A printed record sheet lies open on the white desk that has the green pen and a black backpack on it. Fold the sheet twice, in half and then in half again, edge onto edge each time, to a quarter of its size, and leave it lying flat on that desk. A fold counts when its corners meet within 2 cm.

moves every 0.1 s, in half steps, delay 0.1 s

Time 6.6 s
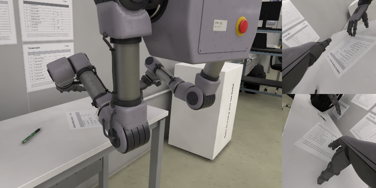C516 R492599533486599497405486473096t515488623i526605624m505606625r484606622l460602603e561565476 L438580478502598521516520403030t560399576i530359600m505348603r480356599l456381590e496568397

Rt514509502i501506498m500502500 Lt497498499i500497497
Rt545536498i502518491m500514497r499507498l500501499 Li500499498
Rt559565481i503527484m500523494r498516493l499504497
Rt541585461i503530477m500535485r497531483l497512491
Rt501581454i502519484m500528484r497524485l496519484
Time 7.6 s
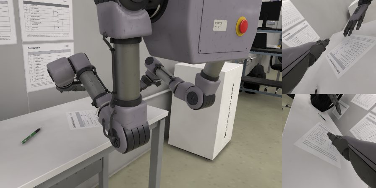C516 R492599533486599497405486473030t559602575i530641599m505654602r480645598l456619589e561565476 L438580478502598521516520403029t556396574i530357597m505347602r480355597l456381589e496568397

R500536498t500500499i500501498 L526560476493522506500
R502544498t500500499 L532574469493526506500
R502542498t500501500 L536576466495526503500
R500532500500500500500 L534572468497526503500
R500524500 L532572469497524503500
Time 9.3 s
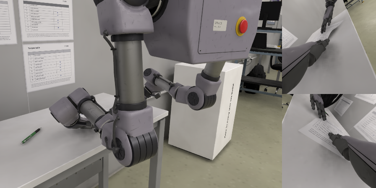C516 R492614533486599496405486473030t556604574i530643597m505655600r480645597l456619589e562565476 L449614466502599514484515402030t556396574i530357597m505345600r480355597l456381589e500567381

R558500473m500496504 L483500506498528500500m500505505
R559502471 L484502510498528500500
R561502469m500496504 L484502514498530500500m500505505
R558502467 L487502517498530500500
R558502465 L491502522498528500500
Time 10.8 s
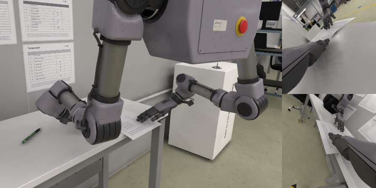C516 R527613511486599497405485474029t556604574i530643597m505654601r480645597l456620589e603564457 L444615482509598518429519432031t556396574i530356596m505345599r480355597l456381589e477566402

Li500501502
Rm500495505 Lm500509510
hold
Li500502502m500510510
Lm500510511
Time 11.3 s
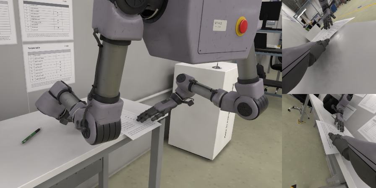C516 R527613511485599496405485474029t556604574i530643597m505654602r480645597l456620589e603564457 L444615482509598518429519432031t556396574i530356596m505345599r480355597l456380589e476566402

Li500502503
Lm500511511
Lm500511511
Rm500495505 Li499504504m500511512
Li499505505m500511512
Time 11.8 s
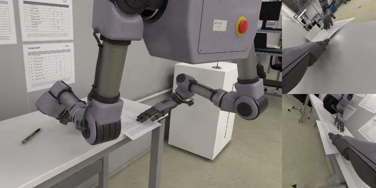C516 R527613511486599496405485474029t556604574i530643597m505654601r480645597l456620589e603564457 L445615482509598519429520432030t556396574i530356597m505345600r480355597l456380589e476566402

Rm500495506 Li500504504
Li500501501
Li500501501m500510510
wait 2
Lm500511511
R502500498
R502486498 Lm500512511
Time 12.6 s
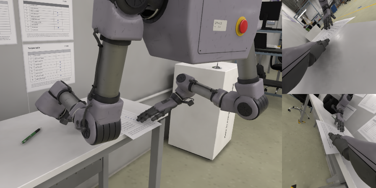C516 R527613511485599496405485474029t556604574i530643597m505653602r480645597l456620589e603564457 L445615482510598519429520432030t556396574i530357597m505346601r480355597l456380588e476566402

R501474496498500498500m500495505 Lm500512512
R498478482494506510500m500499501
R494494464488512521500m500503496 L499508496m500512512
R494504452483516526500m500504495 Lm500513512
R496504452483516526500m500503496
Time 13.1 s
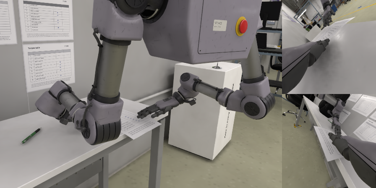C516 R526609506476597491405474481028t556604574i530643597m505651605r480645597l456620588e608562455 L445615482510598519429520432030t556396574i530357597m505346601r480355597l456380588e476566402

R515508446491512524500m500502498
R537514435499506523500 L499510496495500505500m500513512
R556520427505502522500 Lm500513513
R566524425508502519500
R568526428512500516500
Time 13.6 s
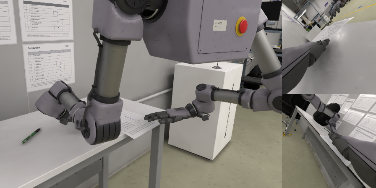C516 R533612489455589491412454488029t556604574i530643597m505653602r480645597l456620588e625552445 L445615482510598519429520433029t556396574i530357597m505346601r480355597l456380588e476566402

R563534433511500514500 Ll499498497
R542562456506500509500 Li500501501
R513584485503500505500
R475570516
R452544535
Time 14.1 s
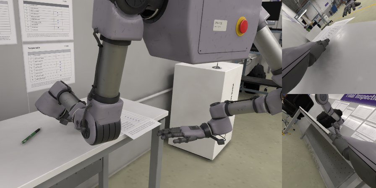C516 R543628479447585497416447486029t556604574i530643597m505653602r480645598l456620588e632546441 L445615482510598520429521433029t556396574i530357597m505346601r480355597l456380588e476566402

R435518549
R429500552
R452496535
R486498511
Lm500514513
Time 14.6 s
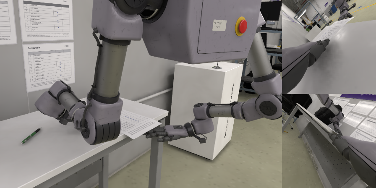C516 R528631490447585497416447485029t556604574i530643597m505653602r480645598l456620588e616558445 L444615482509598520429520433029t556396574i530357597m505346602r480355597l456380588e476566402

hold
hold
Li500499500
R502502498 L501510494
R503502495
hold
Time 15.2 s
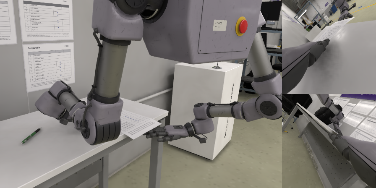C516 R529631490447585497416447485029t556604574i530643597m505653602r480645598l456620588e616558445 L444615482510598520429521433030t556396574i530356597m505347602r480355597l456380588e476566402

R502500498 Li500499499
hold
Li500499499
R500484500500498498500 Li500499499
R497454503
R493436506498498498500
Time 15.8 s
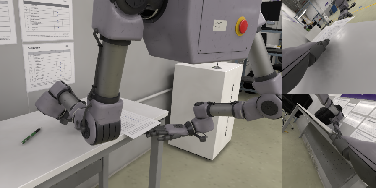C516 R529628490448585497416448485029t556604574i530643597m505653602r480645598l456620588e616557445 L444615482509598520429520432030t556396574i530355596m505347602r480355597l456380588e476566402

R493434506495498497500
R486438509497500497500
R480440512497500497500 Lm500514513
R471448518497500497500
R463456526497500497500
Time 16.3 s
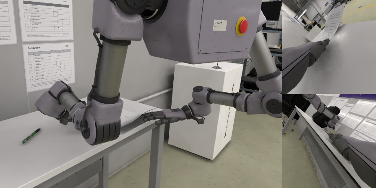C516 R525611493450587494415450485029t556604574i530643597m505653602r480645598l456620588e620555444 L445615482509598520429520432030t556396574i531355595m505347602r480355597l456380588e476566402

R457466530497500497500
R454474532497500495500
R450486533495500495500
R448498536
R449506538497500497500
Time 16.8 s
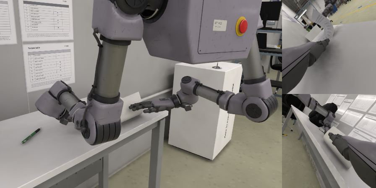C516 R512604502454588491413453487029t556604574i530643597m505653602r480645598l456620588e606562448 L444615482509598520429520432030t556396574i531355595m505347602r480355597l456380588e476566402

R450512535 Lm500513514
R450514535499500496500
R451512537
R453510539500500498500 Lm500514513
R453510541 Lm500518516
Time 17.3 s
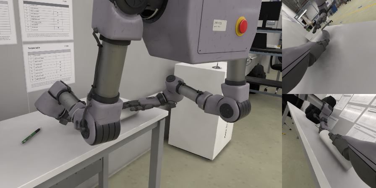C516 R499607512456589489411455488029t556604574i530643597m505653602r480645598l456620588e588567456 L444615482510598520429521433030t556396574i531355595m505347603r480355597l456380588e476566402

R452510541 Lm500513512
R453510541 Lm500514513
R466506530 Lm500514512
R484502512 Lm500512511
Lm500513512
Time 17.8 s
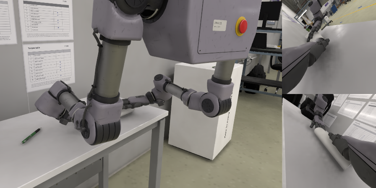C516 R487609522457589489411455488029t556604574i530643597m505653602r480645598l456620588e574568466 L444615482510598520429521433030t556396574i531355595m505347602r480355597l456380588e476566402

hold
hold
hold
hold
hold
